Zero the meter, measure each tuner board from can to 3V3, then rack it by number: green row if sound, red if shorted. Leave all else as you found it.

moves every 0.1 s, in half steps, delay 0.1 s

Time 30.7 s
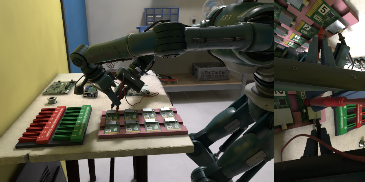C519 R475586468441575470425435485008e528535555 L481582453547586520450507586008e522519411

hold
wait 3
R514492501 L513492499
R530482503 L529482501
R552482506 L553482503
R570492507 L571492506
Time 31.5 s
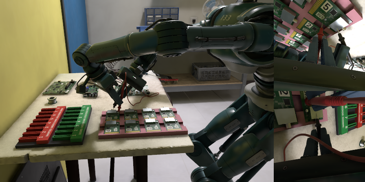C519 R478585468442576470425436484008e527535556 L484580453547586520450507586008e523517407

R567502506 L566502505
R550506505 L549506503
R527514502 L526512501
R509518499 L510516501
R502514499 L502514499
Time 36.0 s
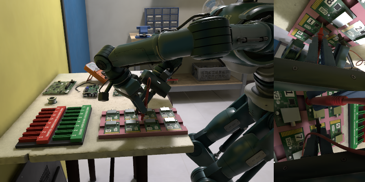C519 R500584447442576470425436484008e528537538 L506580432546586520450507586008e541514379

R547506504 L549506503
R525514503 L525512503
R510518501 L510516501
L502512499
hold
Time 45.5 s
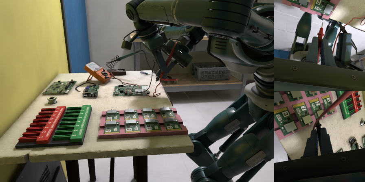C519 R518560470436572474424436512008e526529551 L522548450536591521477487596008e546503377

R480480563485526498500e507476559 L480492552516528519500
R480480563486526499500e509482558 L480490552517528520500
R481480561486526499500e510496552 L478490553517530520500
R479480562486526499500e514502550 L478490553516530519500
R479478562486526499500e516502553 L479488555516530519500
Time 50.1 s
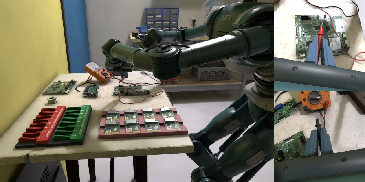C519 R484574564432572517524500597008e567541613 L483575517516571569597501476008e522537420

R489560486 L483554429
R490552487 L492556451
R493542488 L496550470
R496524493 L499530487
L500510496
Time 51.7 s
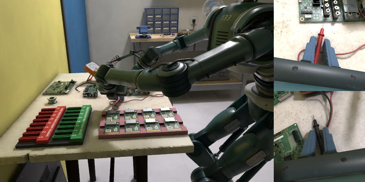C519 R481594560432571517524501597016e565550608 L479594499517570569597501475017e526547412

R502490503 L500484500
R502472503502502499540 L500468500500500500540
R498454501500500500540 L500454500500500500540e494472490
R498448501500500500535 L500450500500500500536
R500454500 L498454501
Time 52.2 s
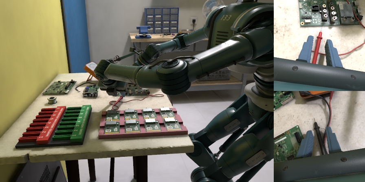C519 R481589560433572517525500597032e565549609 L479588499517570569597500475031e526544411

R500464500 L500464500
R500480500 L499478498
hold
hold
R500500500
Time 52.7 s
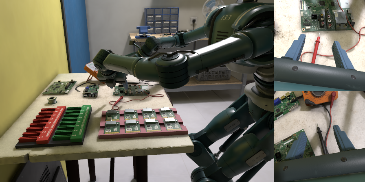C519 R481581561433572517525500597058e564546610 L479580499517570569597501475058e525540410

R500498500 L501500502
R500490500e498482501 L501490502e500488500
R500472500e498466501 L500474500e500472500
R500458500e498456501 L500458500e499458498
R500452500e498458501 L500452500e499456498
R500454500e500460500 L500454500e499460498
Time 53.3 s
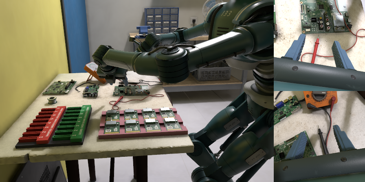C519 R481576561432572517525500597058e564540610 L479575499517570569597501475058e525535410

R500464500e502462499 L499464498e502464499
R500482500e502472499 L500482500e503474501
hold
hold
hold
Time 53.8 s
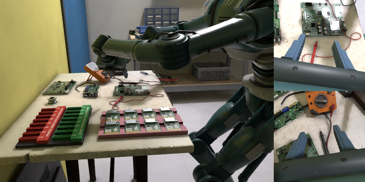C519 R481569561433572517525500597058e564532610 L479568499517570569597501475058e525527410

hold
hold
B501503497
B503507490
L499500498 B505514482
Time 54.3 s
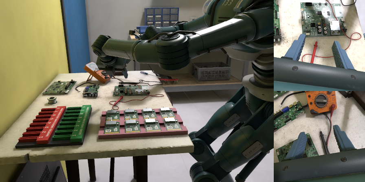C519 R481569561433572517525500597058e564532610 L479568499517570569597501475058e524527410

B507520475
B509525469
B510528463
B512532458
B513534455
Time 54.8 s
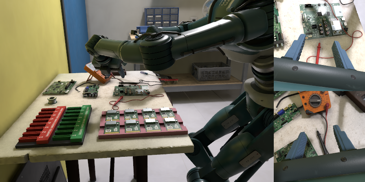C519 R484569563435572524535500594058e571532603 L476568502524570567594501466058e512527408

B514536454
B513536454
B513534455
B512532458
B511529462
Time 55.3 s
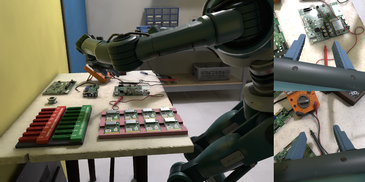C519 R489568565439572535550500587058e582532591 L471568506535570562587501450058e491527408

B509525468
B507520474
B505514481
B503508489
hold
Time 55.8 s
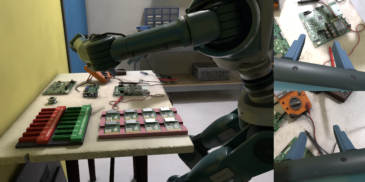C519 R492569567444572541559500581058e588532582 L468568510542570558581501441058e477527411

hold
hold
L501498502
L501494506503498498500
L505486513506494494500
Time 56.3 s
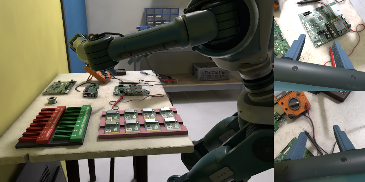C519 R493569567444572541560500580058e588532582 L468568511542570558581501441058e477527411

L507478519510488489500e499496494
L508468525512484486500e498492492
L508458533516480481500e498492492
L510450536519478477500e498494492
L508442537520474472500e497492488
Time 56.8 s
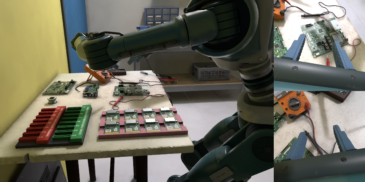C519 R493569567444572541560500580058e588532581 L470561517542559569587497450058e476526410

L505434539522470463500e497492488
L499428538522466459500e498492485
L493424535521462453500e499490482
L485422530521458445500e499492482
L474428523519456439500e499492479
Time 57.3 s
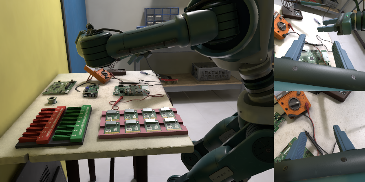C519 R493568567444572541560500580058e588532581 L470543526534531589593473474058e476524406

L466436513517454436500e498488480
L456448505513452432500e498486478
L450464498509450425500e499490479
L443484487505446420500
L443508476500444418500
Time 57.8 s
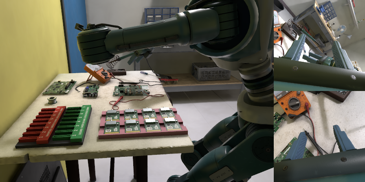C519 R493569567444572541560500580058e588532581 L460528529503506600565424503058e475520401

L445532463495444419500e500486477
L452554452491444419500e501492478
L467578438484442419500
L483590426480442421500
L501602413474442425500
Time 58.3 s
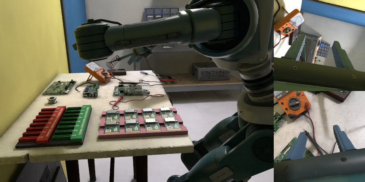C519 R493569567444572541560500580058e588532581 L448538518462525589488403522058e475517395

L519608400468442428500e502484480
L538604388463444431500e502480480
L556598380457448437500e502484485
L571588373454450443500e502486485
L579570371451454450500
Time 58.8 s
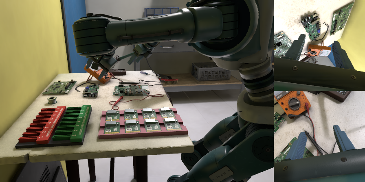C519 R493569567444572541560500580058e588532581 L455565491457575551422441521058e476514389

L583552371451460457500
L585536374451466462500
L581522379450470467500e502490492
L575508387453474472500e502484492
L567496399456478477500e502488492
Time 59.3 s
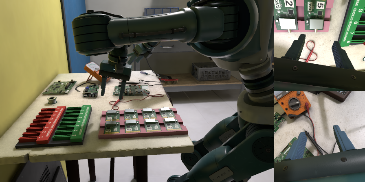C519 R493569567444572541560500580058e588532581 L477578457481598500402481505058e477512384

L559490411460484480500
L551486425465488484500
L540484439469490488500
L529486452476494491500
L518488468484496493500
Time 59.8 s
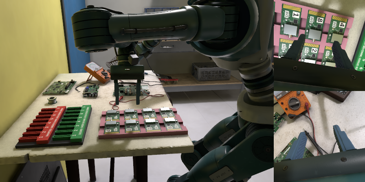C519 R493569567444572541560500580058e588532581 L492575435500594465400497494058e478510381

L510492482491498496500
L505496492
hold
hold
hold
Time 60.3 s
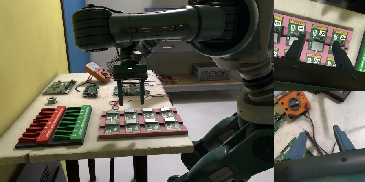C519 R493569567444572541560500580058e588532581 L495574430503591458400500492058e478509381

hold
hold
L498500501
hold
L498500501
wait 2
L501518497487500498500e491500528
L501534495473500498500e483496557
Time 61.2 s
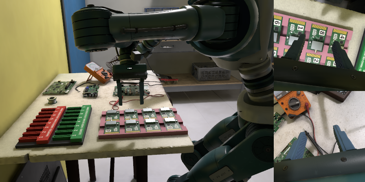C519 R493569567444572541560500580058e588532581 L494574430503591458400500492058e478509381

L500542493466500497500e483502576
L502542492467500499500e486502578
L502542492468500498500
L500534496473500498500
L501520497483500499500
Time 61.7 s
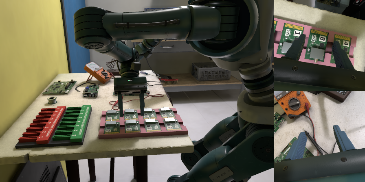C519 R493568567444572541560500580058e588532581 L495584428505576435400500492058e474510398

hold
L499500498
hold
L500500500
hold
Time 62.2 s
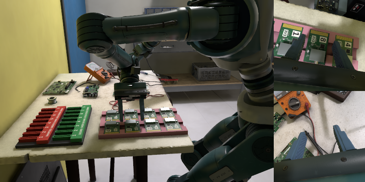C519 R493569567444572541560500580058e588532581 L495586428506571429400500492058e474513402

L500508500
L500524500500502500500
L502534499
L503532501
L500520500
hold
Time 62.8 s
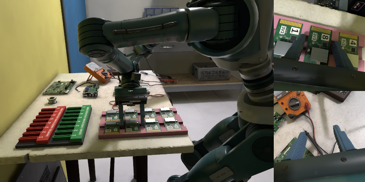C519 R493569567444572541560500580058e588532581 L495592428505570429400500493058e474517404

L500502500
L500500500502500499460
L500500500502500499460
L500500500500500500460
L500500500500500500460
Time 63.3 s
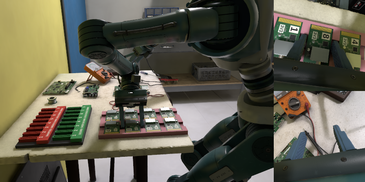C519 R493569567444572541560500580058e588532581 L495593428505571430400500493050e475517404

L500500500500500500490
L500500500500500500490
L500500500500500500490
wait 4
L498472501
L493448504503500501500
L471450513515502502500
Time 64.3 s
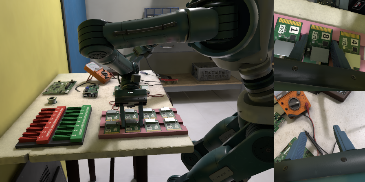C519 R493569567444572541560500580058e588532581 L495591428505571430400500493049e474516403

L448466522528502504500e501458460
L435482527535502504500
L431494530536502506500
L430500531536502506500
L430498531538502505500
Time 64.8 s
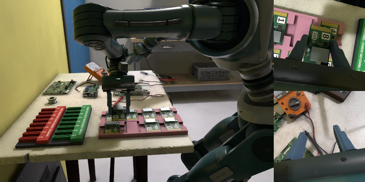C519 R493569567444572541560500580058e588532581 L482583434502586449400499494049e475508393

L430496531538502505500
L431496532538502505500
L431498532536502506500
L431498532536502506500e509502469
L430496531539502507500e510502470
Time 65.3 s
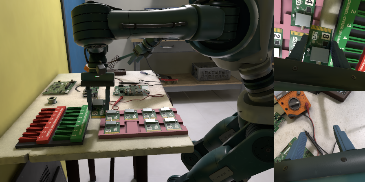C519 R493569567444572541560500580058e588532581 L463582442497598480400496495049e478508382

L430494531539502507500e510504473
L431494532538502505500
L431492532538502505500
L431492532536502506500
L431492530536502506500
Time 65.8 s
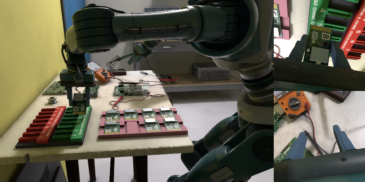C519 R493569567444572541560500580058e588532581 L445581450492599515400493495049e480510376

L432490531538502505500
L431490532539502507500
L431490532539502507500
L432490531538502505500e496526516
L431488530538502505500
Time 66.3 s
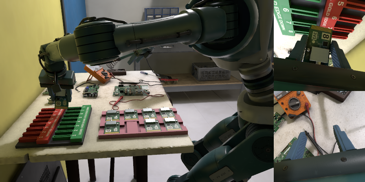C519 R493568567444572541560500580058e588532581 L426578459488587547401490494049e480516376

L434490530536502506500
L451506523526500505500
L469520514518500503500
L485516507
hold
